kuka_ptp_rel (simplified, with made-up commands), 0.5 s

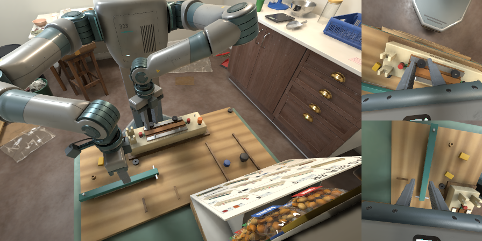R joints 90 35 -90 92 -90 90 -33, 656 -199 132, 0 0 -100, -100 0 0, 40. L joints 104 6 -109 115 95 -68 132, 446 -58 100, 0 0 -100, -46 89 0, 35. Torso joints 675. Base. Camera 982 -131 688, -63 25 -73, 36 93 0

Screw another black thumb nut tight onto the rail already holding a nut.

R: PTP_REL {A1 0.09, A2 -0.01, A3 0.04, A4 0.02, A5 0.07, A6 0.09, A7 0.03}
L: PTP_REL {A1 -0.85, A2 0.18, A3 1.09, A4 0.02, A5 -0.59, A6 -1.44, A7 -28.50}
L: GRIP(0.0)
SET_torso({t1 -1.1})
